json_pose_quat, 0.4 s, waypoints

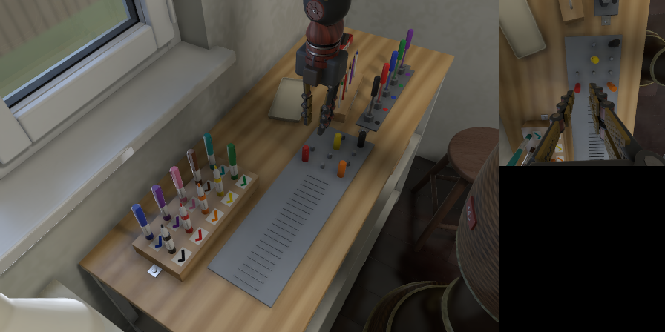R 504 -201 134, 0 1 -100, -94 35 0, 28. Camera 463 476 755, 19 -63 -76, -97 -23 -6
{"arm": {"position": [0.504, -0.201, 0.134], "rotation": [0.003, -0.570, 0.822, 0.003], "gripper": 0.028}}

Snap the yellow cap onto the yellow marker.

{"arm": {"position": [0.453, -0.244, 0.085], "rotation": [0.000, -0.570, 0.822, 0.001]}}
